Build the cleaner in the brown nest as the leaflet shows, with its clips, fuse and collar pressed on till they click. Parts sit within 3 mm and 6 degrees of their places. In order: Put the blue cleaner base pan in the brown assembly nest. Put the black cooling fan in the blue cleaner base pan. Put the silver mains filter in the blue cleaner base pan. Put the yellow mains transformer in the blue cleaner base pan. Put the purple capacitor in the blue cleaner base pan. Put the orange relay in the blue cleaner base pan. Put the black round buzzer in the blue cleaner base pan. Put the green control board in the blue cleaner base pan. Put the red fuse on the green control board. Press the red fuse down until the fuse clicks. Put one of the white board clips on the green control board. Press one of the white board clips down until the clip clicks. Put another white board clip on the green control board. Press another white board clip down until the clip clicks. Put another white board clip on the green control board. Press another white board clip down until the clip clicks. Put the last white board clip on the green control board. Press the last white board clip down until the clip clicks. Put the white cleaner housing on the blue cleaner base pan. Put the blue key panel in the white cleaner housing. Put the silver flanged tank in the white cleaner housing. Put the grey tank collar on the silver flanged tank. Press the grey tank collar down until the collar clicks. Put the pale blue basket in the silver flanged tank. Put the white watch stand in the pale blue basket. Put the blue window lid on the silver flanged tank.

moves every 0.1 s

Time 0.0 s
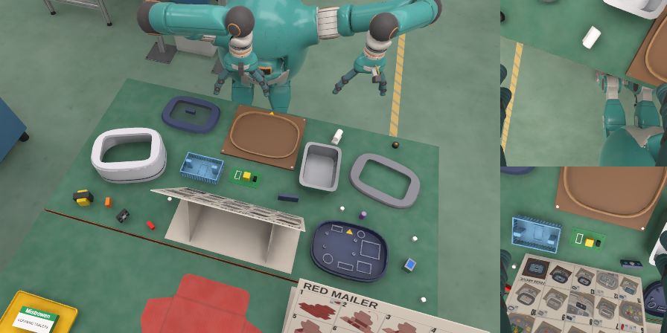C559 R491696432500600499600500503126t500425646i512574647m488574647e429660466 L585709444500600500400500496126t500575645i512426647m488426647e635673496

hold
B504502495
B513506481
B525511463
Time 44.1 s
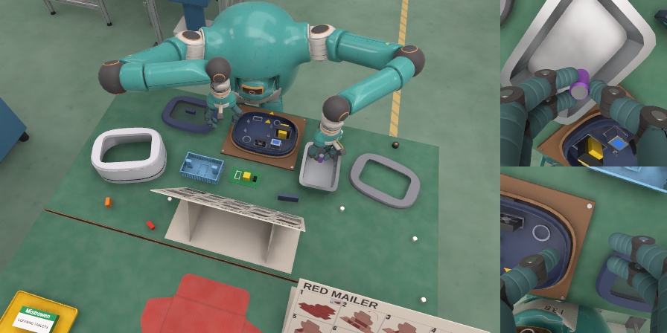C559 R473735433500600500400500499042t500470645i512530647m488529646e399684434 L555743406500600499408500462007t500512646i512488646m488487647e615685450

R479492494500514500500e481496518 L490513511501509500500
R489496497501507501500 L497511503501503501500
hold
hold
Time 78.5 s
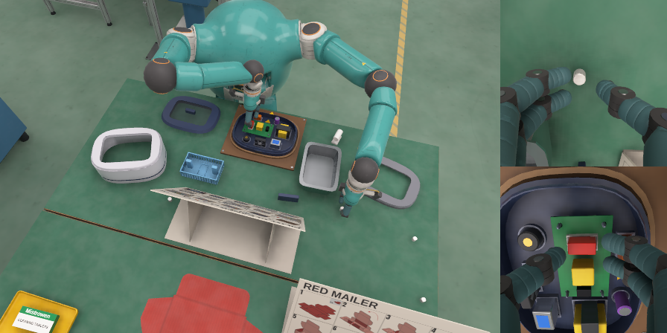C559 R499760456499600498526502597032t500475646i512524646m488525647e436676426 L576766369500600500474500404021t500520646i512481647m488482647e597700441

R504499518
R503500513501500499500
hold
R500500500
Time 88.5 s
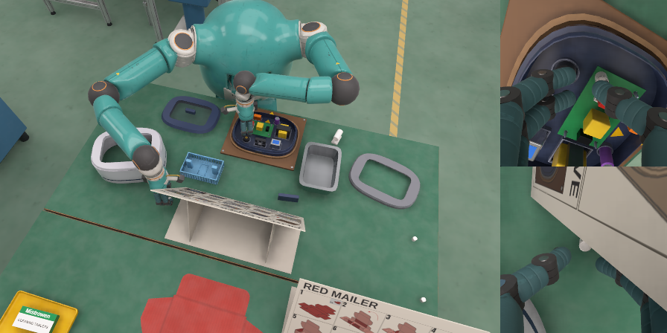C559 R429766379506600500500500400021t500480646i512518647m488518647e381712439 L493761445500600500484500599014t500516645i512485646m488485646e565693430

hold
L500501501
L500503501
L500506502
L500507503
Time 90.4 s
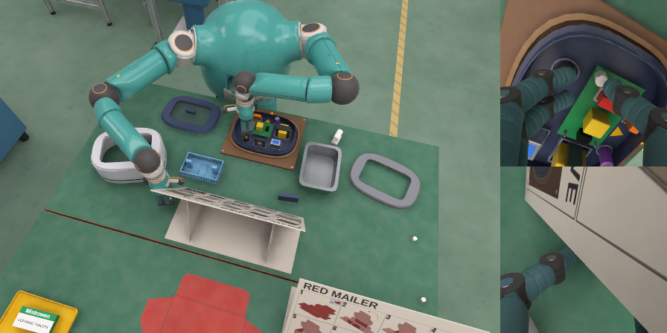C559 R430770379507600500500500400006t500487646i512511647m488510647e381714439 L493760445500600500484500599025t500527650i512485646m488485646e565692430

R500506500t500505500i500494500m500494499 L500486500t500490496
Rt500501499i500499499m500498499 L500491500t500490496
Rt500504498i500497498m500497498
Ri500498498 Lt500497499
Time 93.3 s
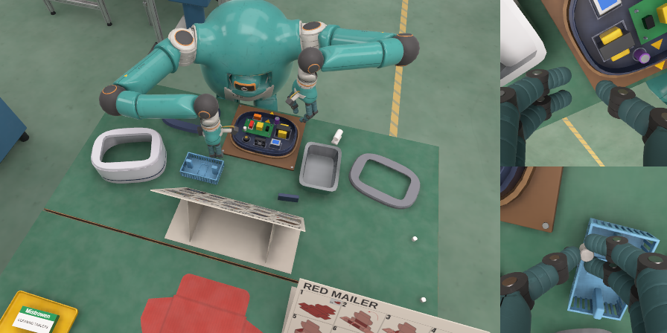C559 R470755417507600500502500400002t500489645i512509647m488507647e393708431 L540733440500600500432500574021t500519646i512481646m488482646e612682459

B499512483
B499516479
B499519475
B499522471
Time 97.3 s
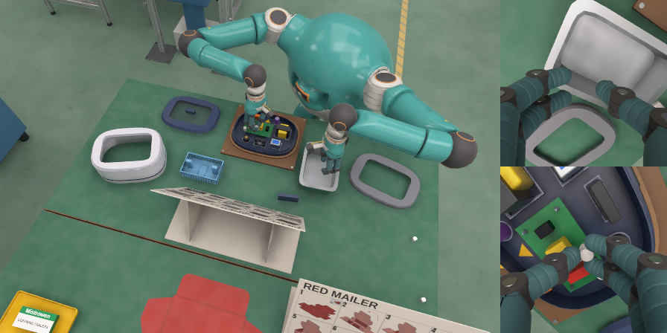C559 R507757446504600495428500431002t500489645i512509647m488507647e446709498 L559739390500600501475499597021t500519646i512481646m488482646e629687372

R540509495 L535513450499476500500
R523512497e510503481 L535513450499476500500
R509508499 L535513451500476499500
R502502500 L535513450500476499500
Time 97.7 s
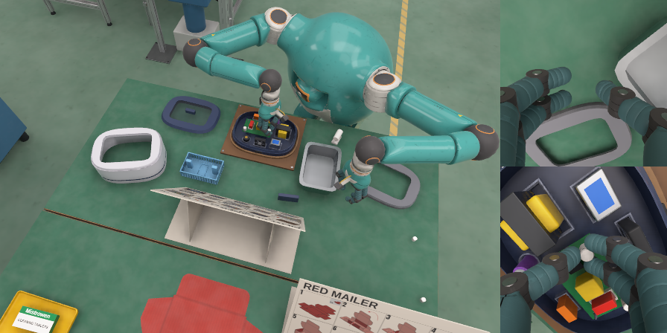C559 R516760445504600495428500430002t500489645i512509647m488507647e451710488 L575745368500600501442499581021t500519646i512481646m488482646e647690380

L535513450499476500500
L535513450499475500500
L535513450499476500500
L534513449499476500500
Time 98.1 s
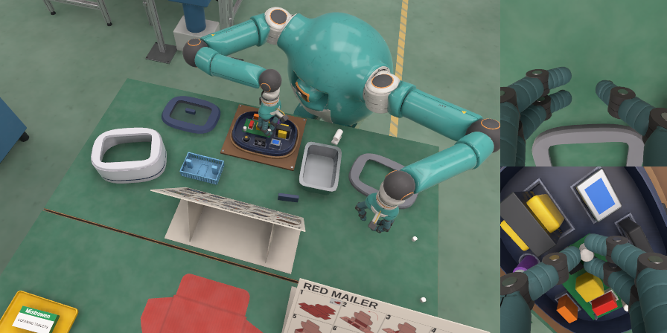C559 R516760445505600495428500430002t500489645i512509647m488507647e451710488 L591750346500600501416499555021t500519646i512481646m488482646e654690385

L535513450499476499500
L535513450499476499500
L535513450500476500500
L534514449500475500500
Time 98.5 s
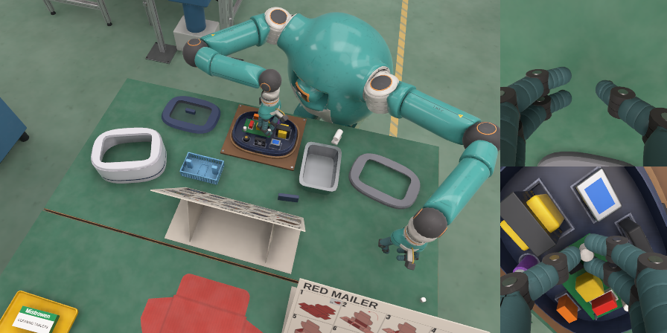C559 R516760445505600495428500430002t500489645i512509647m488507647e451711488 L606756324500600501402500521021t500519646i512481646m488482646e652691384

L534514449499476500500
L533513451499477500500
L531512455499478499500e474510482
L527511459499480499500e468511480
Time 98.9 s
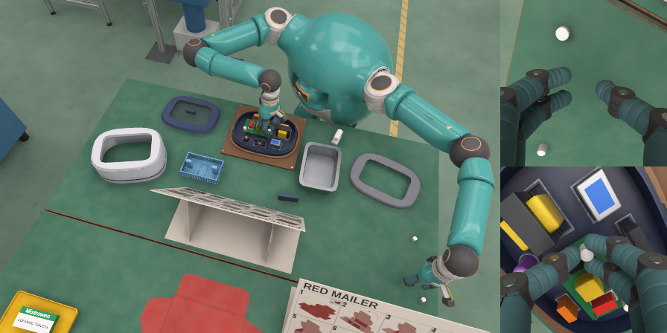C559 R516760444505600495428500430002t500489645i512509647m488507647e451711488 L621762304500600501401500486021t500519646i512481646m488482646e643696376

L519511468499486500500
L511515481499491500500
R500500500 L505511490
hold
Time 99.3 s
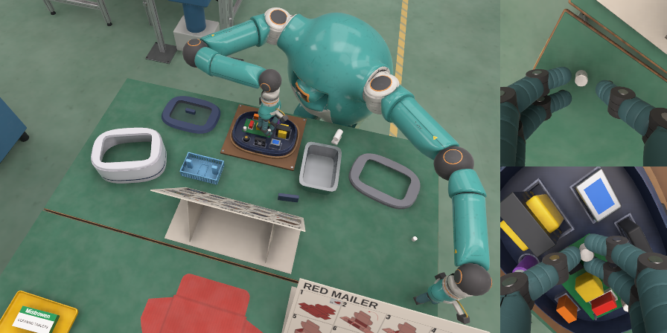C559 R516760444505600495428500430002t500489645i512509647m488507647e451711488 L626766296500600500403500475021t500519646i512481646m488482646e633701371

L499501500
L499500500
hold
hold
R500501500
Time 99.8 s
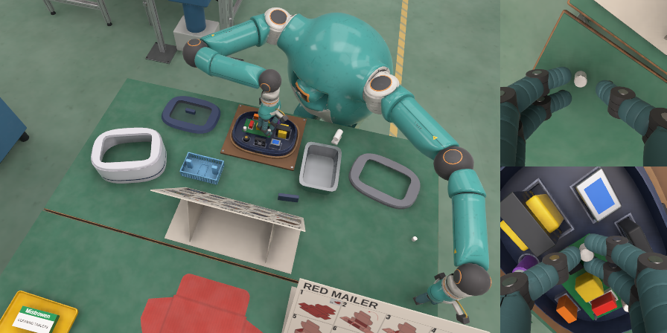C559 R516761444505600495428500430002t500489645i512509647m488507647e451711488 L626766296500600500403500475021t500519646i512481646m488482646e633701371

R499503500
R499505500500499501500
R499506500
R500507500
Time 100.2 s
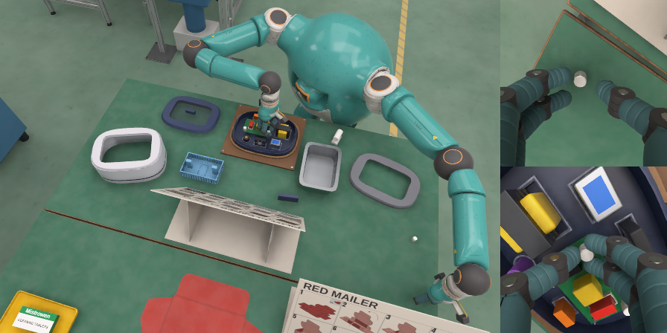C559 R516763444504600495429499430002t500489645i512509647m488507647e451712488 L626766296500600500403500475021t500519646i512481646m488482646e633701371

R501507500
hold
R500502500t500503499m500496498
hold
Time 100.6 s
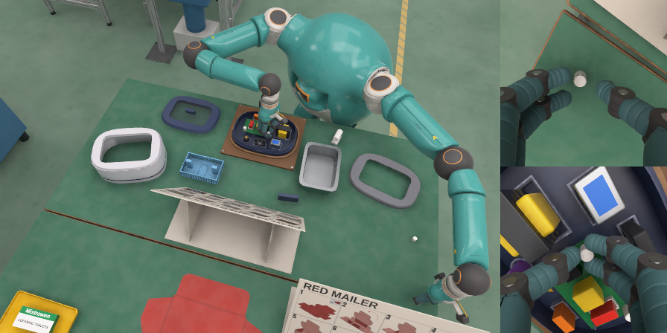C559 R516764444504600495429499430002t500489645i512509647m488507647e451713488 L626766296500600500403500475021t500519646i512481646m488482646e633701371

hold
Rm500497499
R500500499t500501500i500499500m500499500
R499500499t500499500i500501500m500501500
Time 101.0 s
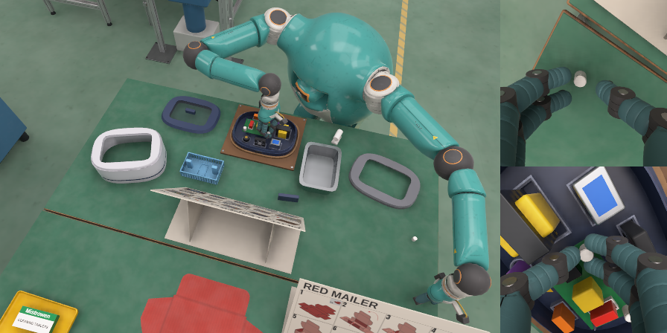C559 R516764444504600495429499430002t500489646i512509647m488507647e451713488 L626766296500600500403500475021t500519646i512481646m488482646e633701371

R499500499t500498500i500502500m500502500
R499500499t500497500i500503500m500503500
R499498498t500496500i500505500m500504500
R499491499t500495500i500505500m500508500
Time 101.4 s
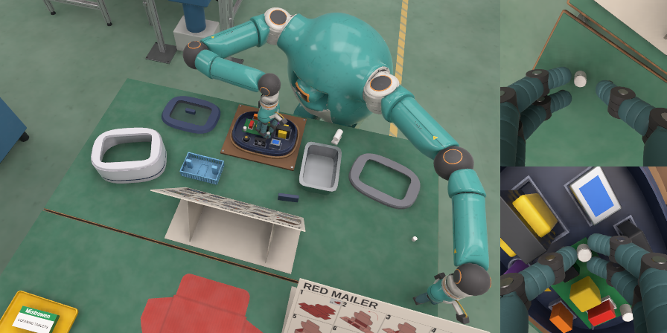C559 R515764444504600495429499430008t500486646i512512647m488510647e451713488 L626766296500600500403500475021t500519646i512481646m488482646e633701371

R499484500500502500500t500497500m500506500
R498484500501508500500t500499500m500504500
R497489499502516500500t500501500m500501500
R495495499502526501500
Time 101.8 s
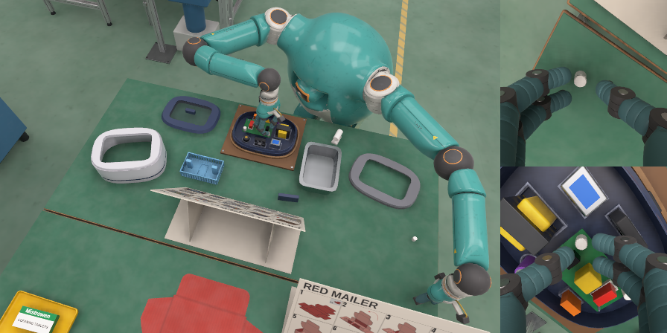C559 R514758444503600496418500443015t500483646i512515647m488515647e451709488 L626766296500600500403500475021t500519646i512481646m488482646e633701371

R493499499503533501500
R492500499503536501500
R493500499503534501500e500493501
R496500499502522501500
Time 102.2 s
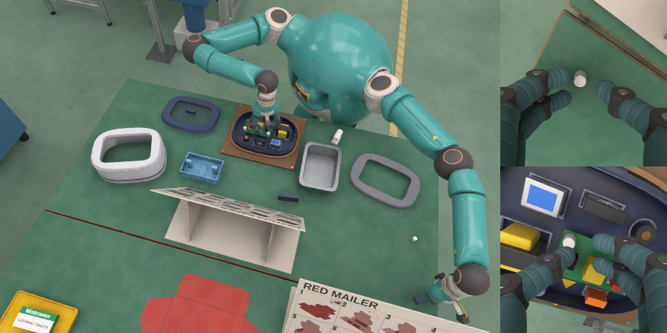C559 R511758443501600500401501490014t500484646i512515647m488515647e451707488 L626766296500600500403500475021t500519646i512481646m488482646e633701371

hold
hold
R500500500
R500501500
R500506500
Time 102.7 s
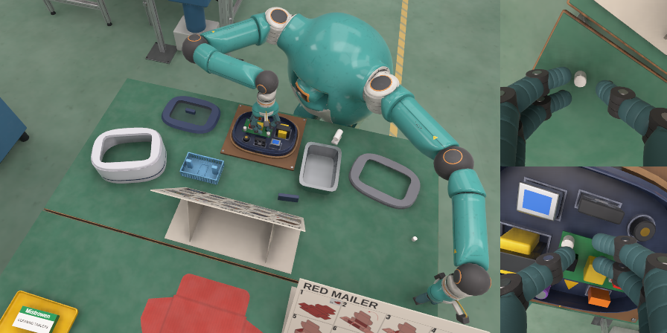C559 R511758443500600500400500492014t500484646i512515647m488515647e451706488 L626766296500600500403500475021t500519646i512481646m488482646e633701371

R500511501
R501511501
R502509500
R502508500
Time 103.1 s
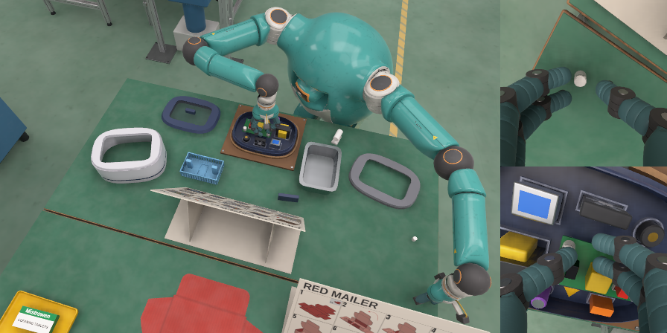C559 R512762443501600500400501492012t500486645i512515647m488515647e451709488 L626766296500600500403500475021t500519646i512481646m488482646e633701371

R502510501
R502512501t500496502
R501513501t500494503
R499513501t500491504
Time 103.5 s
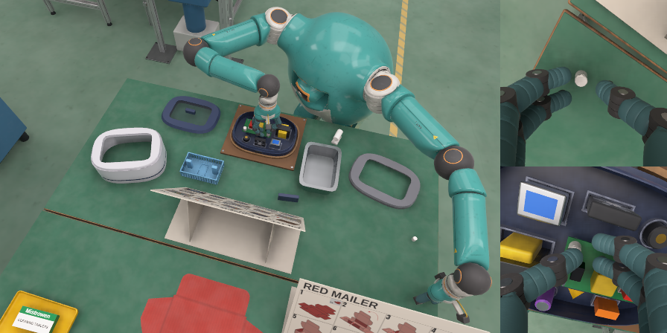C559 R513763443501600499400501492008t500491642i512515647m488515647e451710487 L626766297500600500403500475021t500519646i512481646m488482646e633701371

Rt500489506
Rt500488506
Rt500486507
R498510500t500485507 L499501499t500495500i500504500m500503500
R496503500t500484507 L499505500501499500500i500505500m500504500
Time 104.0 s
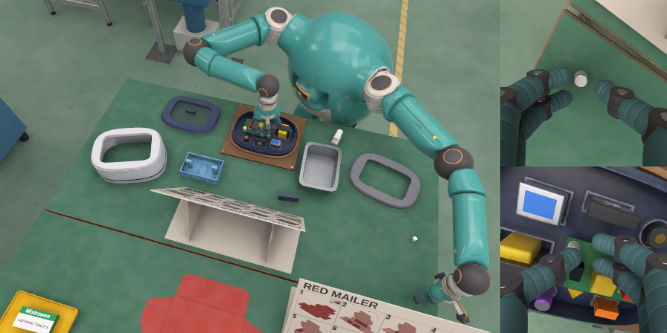C559 R512762443501600499400501492010t500489643i512515647m488515647e451710487 L626767297500600500403500475017t500517646i512483647m488483646e633701371

R494495500t500483507 L498509500t500495500
R496492500t500484506 L499510499t500495500i500505500m500504500
R499490500 L500509500t500495500i500505500m500504500
R500487500t500505498 L500507500t500495500i500505500m500504500
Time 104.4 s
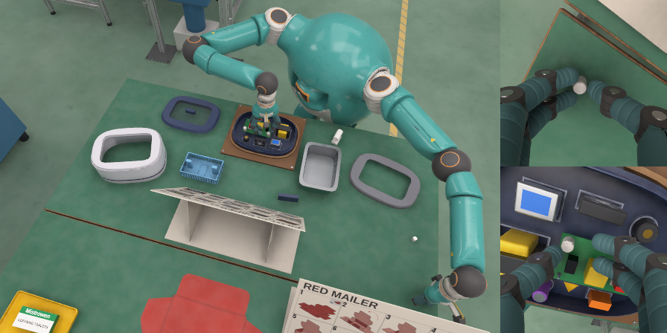C559 R511759443500600500400500492026t500472650i512515647m488515647e451708488 L626771297500600501403500474006t500511646i512488647m488487646e632703370

R499486500t500510496 L500504500t500495500i500505500m500504500
R499490500t500510496 L500502500t500499500i500505500m500499500
Li500505500m500499500
Rt500503499 Lt500497498i500501499m500502499
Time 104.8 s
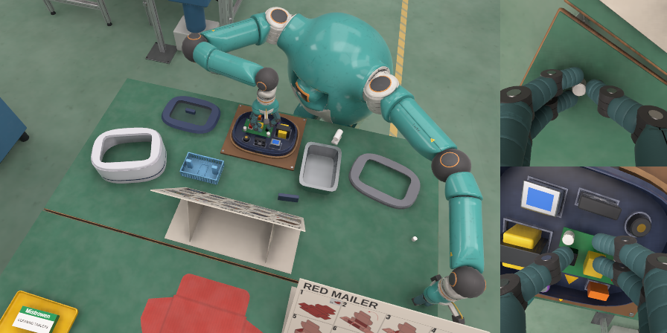C559 R511755443500600500400500492016t500482646i512515647m488515647e451705488 L626771297500600500403500474004t500510646i512492647m488488647e632703370

Lt500494498i500501499m500504499
hold
Lt500496499
R499500500500502500500t500496500i500504500m500503500 L500498500i500502499
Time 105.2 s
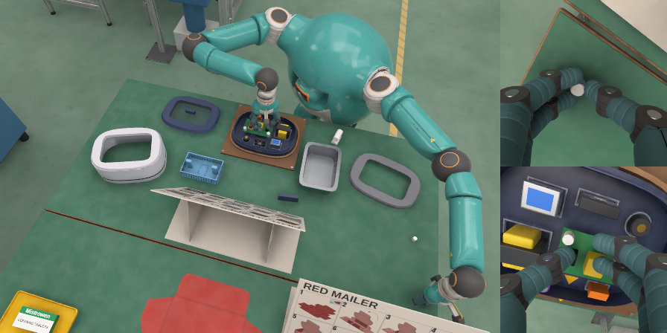C559 R511755443500600500400500492015t500484646i512515647m488516647e451705488 L626771297500600501403500474002t500509646i512491647m488488647e632703370

R495499501500510500500t500488500i500512500m500512500 L499488501i500503499
R490497502500519500500t500482500i500518500m500518500 L497477503500502500500
R485494504500529500500 L489472514500508500500
R481493504500536500500e493488518 L481471525500513500500
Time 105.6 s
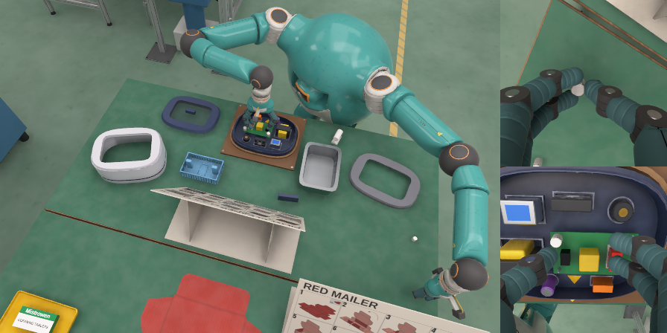C559 R506754444500600500403501526047t500467646i512532647m488531647e449704492 L622762301500600500402500482002t500509646i512491647m488488647e636699372

R479492505501541500500e493488519 L474478535500518500500
R478492506501545500500e493491520 L467489542500523500500
R476492506500547501500e493491521 L462496548500526500500m500504499
R474490505500550501500e493489523 L460497551501528500500
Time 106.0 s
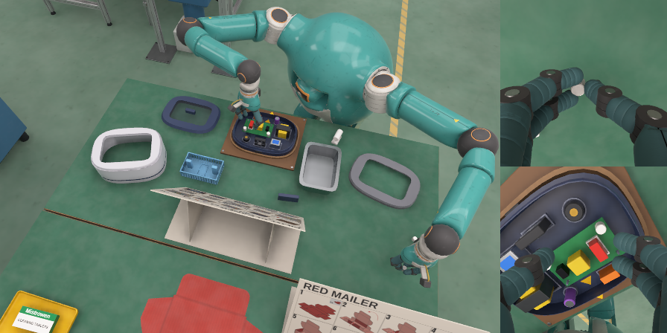C559 R496750447500600500442500581051t500465646i512534647m488534647e446699501 L608757319501600499401501517002t500509646i512491647m488488647e648693380

R474490506500551500500e495490523 L459498553501529500500e507497505
R474490506500551500500e496489522 L458498553501529501500t500496498e507498506
R474491506501551501500e496491522 L459499553501529501500
R474490505501552501500e498489520 L459497553501529501500
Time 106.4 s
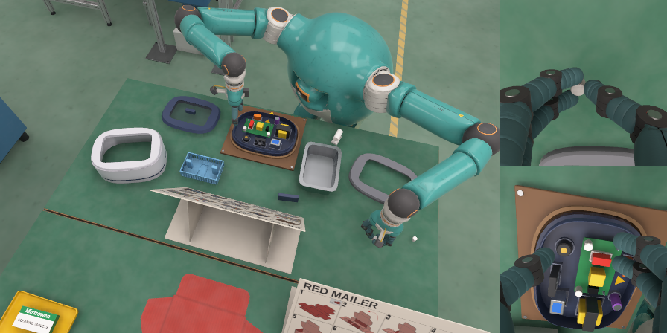C559 R484745449500600500515500599051t500465646i512534647m488534647e444695511 L590756342500600499418501557002t500509645i512491647m488488647e652692383

R474491506500552500500 L459498553501529500500
R474490506500551501500 L458498552501529500500
R474490506501552501500 L458498553501529500500
R474491505501552500500 L460497552501528500500
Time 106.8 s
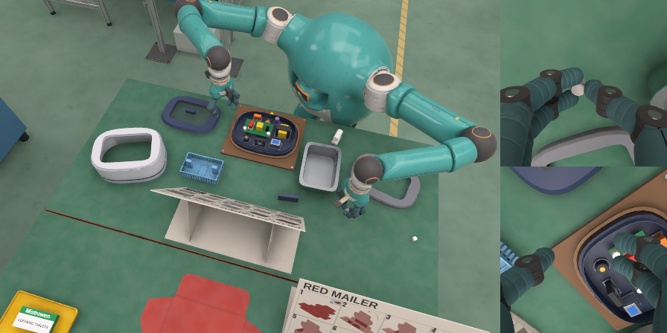C559 R473741452500600500581499559051t500465646i512534647m488534647e443692519 L571755365500600499450501586002t500509645i512491647m488488647e646692379

R473491506500552500500 L460497552501529500500
R474490506500551501500 L459498552501529500500e460497481
R474490506500552501500 L459498552501528500500e453495482
R474491506500552501500e502492512 L459497551501528500500e446495484
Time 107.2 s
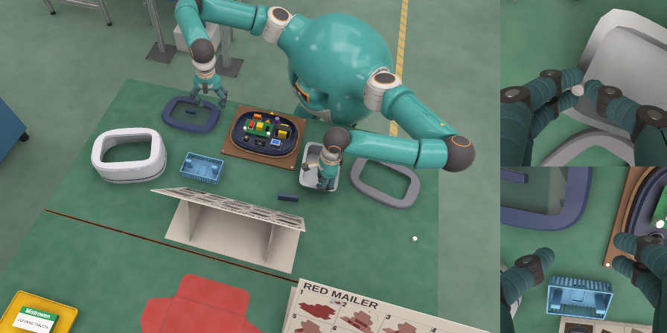C559 R461737455500600500599500485051t500465646i512534647m488534647e444689526 L554753387501600499491501600001t500508645i512492647m488488647e629690372

R474491506501551500500e502492511 L459497551501529500500e440496487
R476491505500548500500 L459497551501528501500e435496493
R479492505500542501500 L459498552501528501500e433497498
R484494504500531501500 L460497551501528500500e430498505
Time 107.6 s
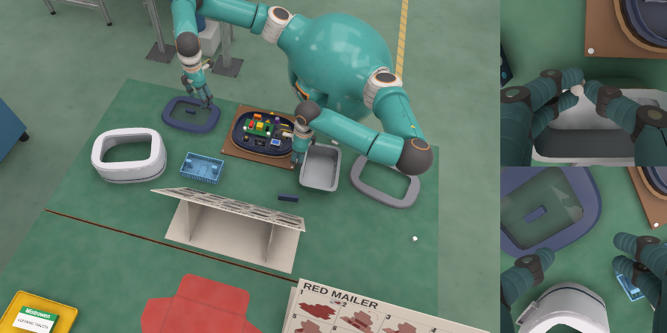C559 R451733457500600500568500427051t500465646i512534647m488534647e444687530 L535752410500600500533500594001t500508645i512492647m488488647e601689368

R490496502500519500500 L459497552500529500500e429496512
R496499501500508500500 L459498551500529501500e432499518
L459498551501528501500e436500524
L459497552501528500500e438501530
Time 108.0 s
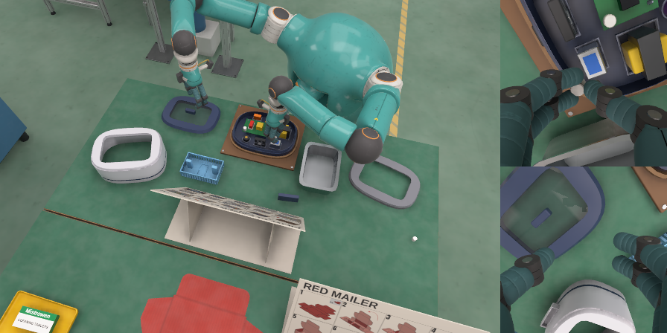C559 R450733457500600500559500419051t500465646i512534647m488534647e444686531 L517751433500600500570500571001t500508645i512492647m488488647e570688376

L459497552500528500500t500497499m500505498e442501535
L459497552500529501500e447501540
L461503549501527501500
L466515543501524500500
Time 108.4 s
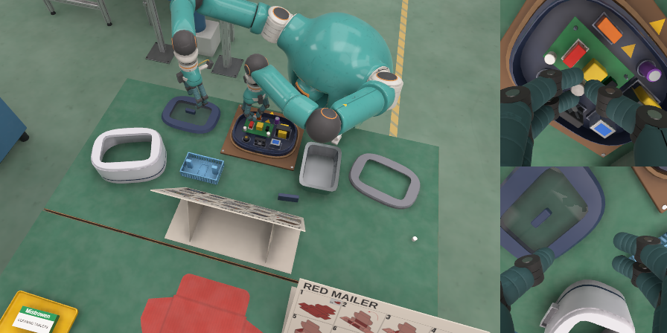C559 R450733457500600500559500420051t500465646i512534647m488534647e445686531 L500751455501600500593499537001t500509646i512492647m488489646e546689393

L475524531501518500500
L487526516500509501500
L496521505
L500511500
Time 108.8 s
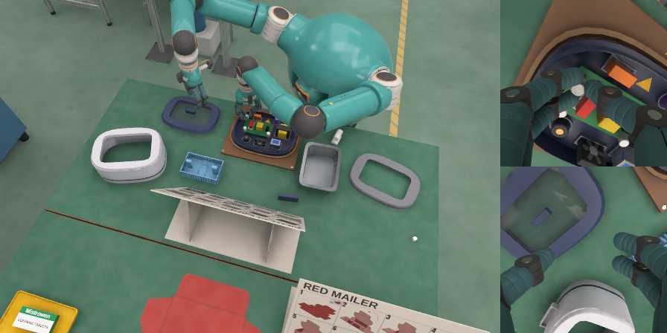C559 R450733457500600500560500420051t500465646i512534647m488534647e445686531 L495761461500600499597500525001t500509646i512492647m488489646e538696401

hold
R500500500
hold
L501501500
L504503500500501499500
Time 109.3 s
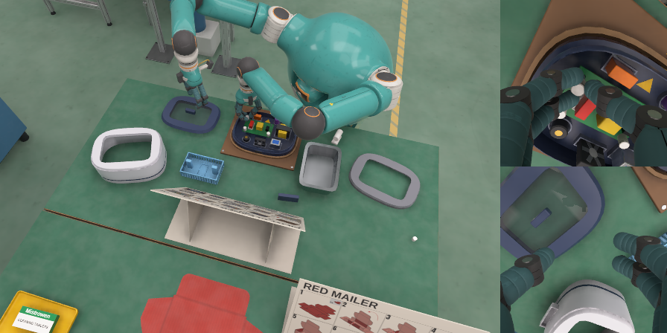C559 R450733457500600500560500420051t500465646i512534647m488534647e445686531 L495762461500600500597500525001t500509646i512492647m488489646e538696401

L505505500
L503507500
L500507500
L500508500
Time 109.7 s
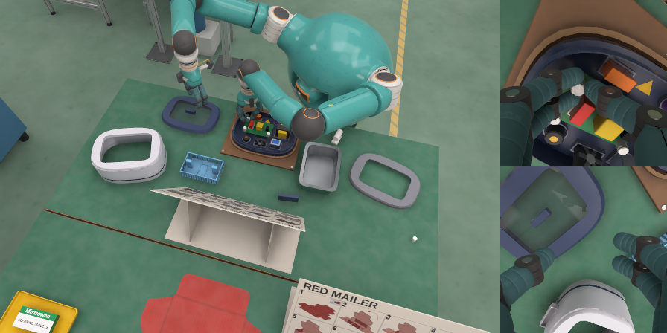C559 R450733457500600500560500420051t500465646i512534647m488534647e445686531 L496764461501600500597499524001t500509646i512492647m488489646e538698400

L500506500
hold
hold
L500501500t500498499i500501499m500502499
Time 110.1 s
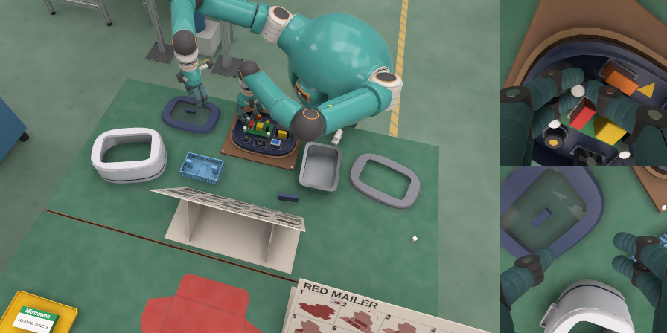C559 R450733457500600500560500420051t500465646i512534647m488534647e445686531 L496765461501600500597499524001t500509646i512492646m488489646e538699400

L499500500t500499500i500501500m500501500
Lt500501500i500498500m500499500
L498500499t500503500i500497500m500497500
Lt500504500i500495500m500496500
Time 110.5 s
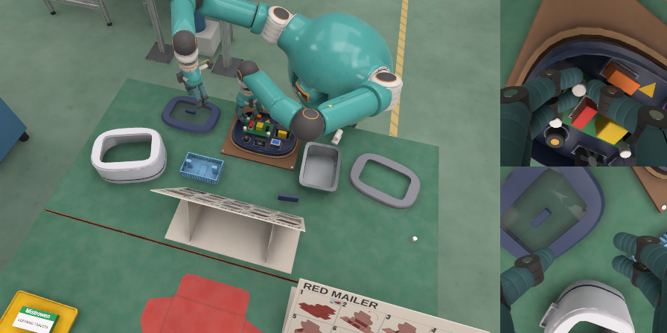C559 R450733457500600500560500420051t500465646i512534647m488534647e445686531 L496765461501600500597499524004t500511646i512491646m488488646e538699401

L498500500t500506499i500494500m500494500
L499494500i500494500m500496500
L500489500t500503500i500497501m500499501
L499489499500497501500i500499500
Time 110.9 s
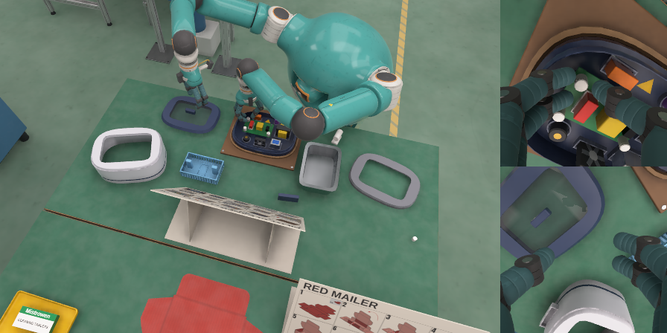C559 R450733457500600500560500420051t500465646i512534647m488534647e445686531 L495762461501600500597499525015t500516645i512485647m488484647e538697401

L497492498500492502500m500501500
L495496497499487503500e502492500
L494499496498483503500e500492503
L493500496498482503500e500495502
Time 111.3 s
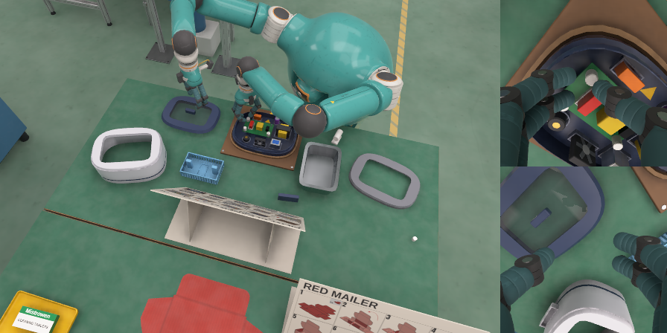C559 R450733457500600500560500420051t500465646i512534647m488534647e445686531 L493760460497600498589504545014t500516646i512485646m488485646e538694401

L493501496499483504500e500495502
L496500498499489503500e501496500
hold
hold
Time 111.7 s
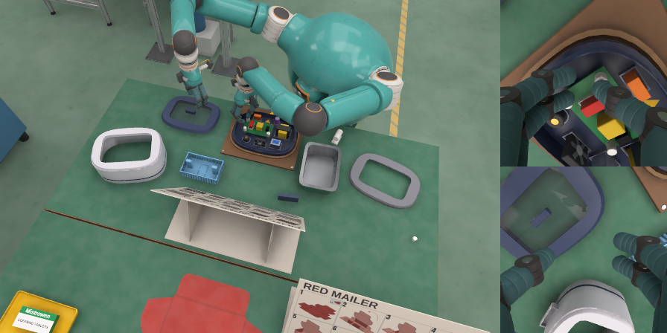C559 R450733457500600500559500420051t500465646i512534647m488534647e445686531 L492761459494600496582507556014t500516646i512485646m488485646e539693401

hold
L500501500
L500503500
L501506501
L503507502
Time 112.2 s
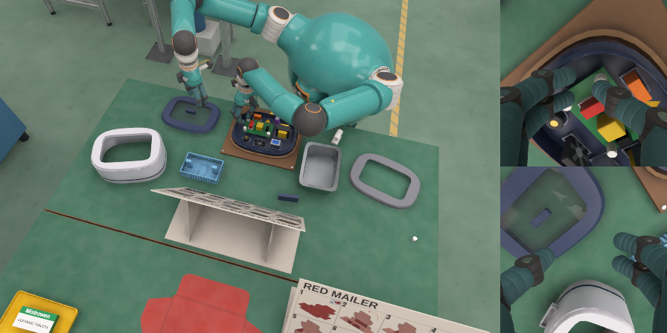C559 R450733457500600500560500420051t500465646i512534647m488534647e445686531 L492761459494600496583507556013t500516645i512485646m488485646e538694401

L503509502
L502512501
L502513501t500505502
L502515501t500507503
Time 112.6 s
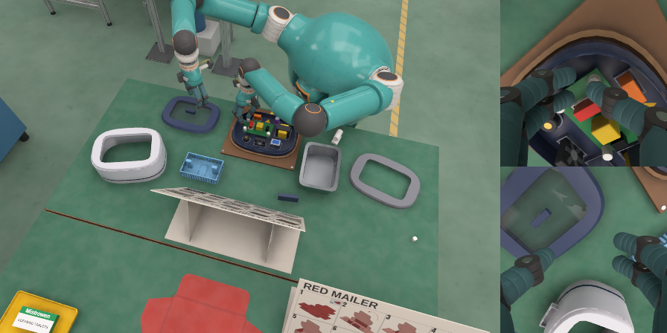C559 R450733457500600500560500420051t500465646i512534647m488534647e445686531 L493762460494600496583507556009t500511643i512485646m488485646e538694401

Lt500509504
Lt500512506
Lt500514507
Lt500515508
L499511499t500521508i500496500m500497500
